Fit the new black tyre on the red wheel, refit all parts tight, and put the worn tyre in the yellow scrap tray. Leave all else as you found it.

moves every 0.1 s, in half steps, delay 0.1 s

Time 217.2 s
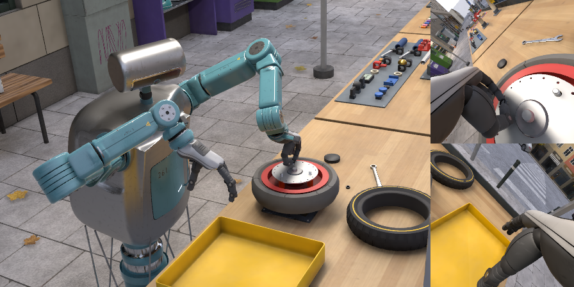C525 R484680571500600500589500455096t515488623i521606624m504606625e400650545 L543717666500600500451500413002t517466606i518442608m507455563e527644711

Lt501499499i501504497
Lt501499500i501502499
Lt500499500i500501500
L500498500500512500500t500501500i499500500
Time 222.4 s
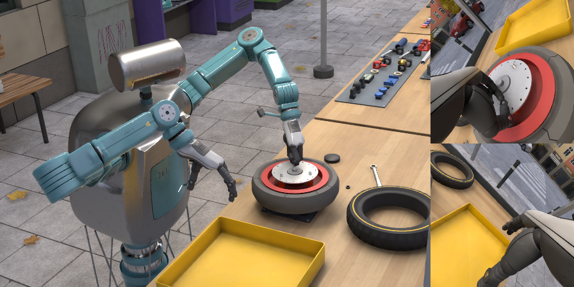C525 R483680571500600500589500455096t515488623i521606624m504606625e400650545 L545717666500600500467500594002t517466606i518442608m507456563e520643754

L498502504500440500500e501500498
L498502504500434500500e514522496
L499502502500426500500e525534488
L499502502500420500500e531534469
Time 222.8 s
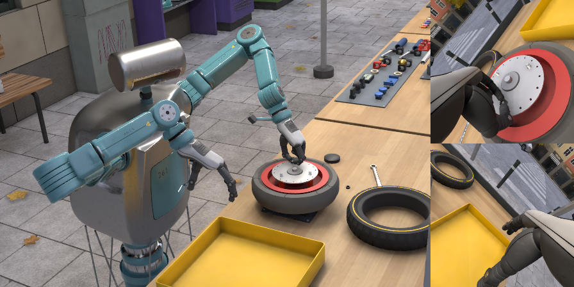C525 R483680571500600500589500455096t515488623i521606624m504606625e400650545 L544717666500600500427500569002t517466606i518441608m507455563e522645753

L498502504500418500500
L496502503500418500500t501498499i501505497
L497502501502420501500
L497502501502420501500e510478416
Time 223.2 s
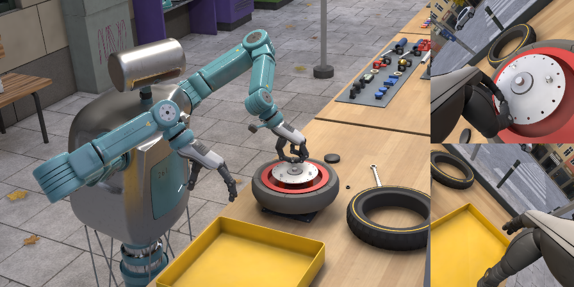C525 R483680571500600500589500455096t515488623i521606624m504606625e400650545 L544717666500600499401500517002t518466606i518442608m507455563e527644740

L497502501502420501500
L496500500502420501500
L496500500502420501500e501494423
L497502501502420501500
